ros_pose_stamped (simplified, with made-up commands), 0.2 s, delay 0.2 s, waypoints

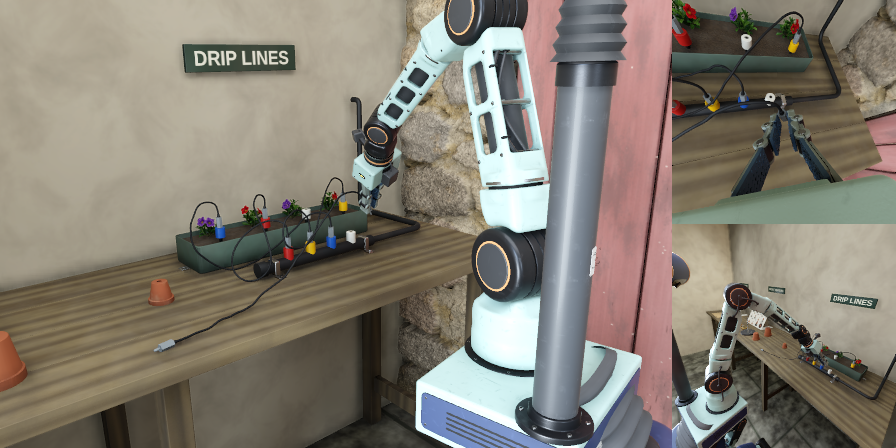R 542 -293 154, 50 -45 -74, -16 -89 43, 13. Base. Camera -280 740 471, 65 -71 -27, -75 -67 -2
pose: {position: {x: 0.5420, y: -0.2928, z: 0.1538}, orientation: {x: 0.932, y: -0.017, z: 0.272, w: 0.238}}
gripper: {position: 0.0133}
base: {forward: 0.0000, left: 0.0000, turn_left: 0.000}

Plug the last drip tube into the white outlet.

pose: {position: {x: 0.5813, y: -0.2989, z: 0.1361}, orientation: {x: 0.921, y: -0.168, z: 0.327, w: 0.129}}
gripper: {position: 0.0000}
base: {forward: 0.0001, left: -0.0004, turn_left: 0.000}
